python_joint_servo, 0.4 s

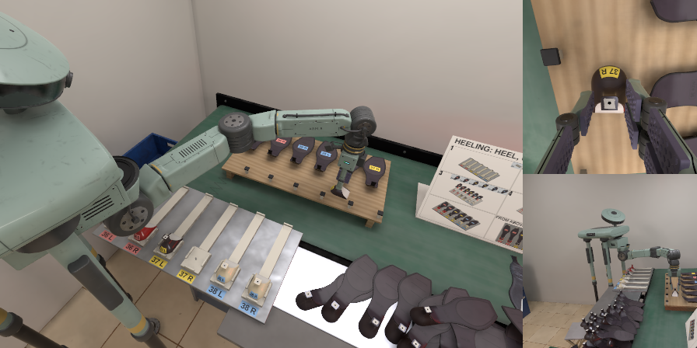R joints -1 98 86 54 -94 -98 23, 824 -295 102, 0 0 -100, 97 23 0, 32. Torso joints 598. Base. Camera 133 -520 783, 54 46 -70, 68 -74 3
arm.servo_j([-0.015, 1.704, 1.494, 0.937, -1.634, -1.709, 0.404])
arm.gripper.move(0.032)
torso.move(0.598)
base.move(0.000, 0.000, 0.000)

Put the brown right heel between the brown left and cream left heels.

arm.servo_j([-0.017, 1.696, 1.495, 0.942, -1.629, -1.703, 0.403])
arm.gripper.move(0.007)
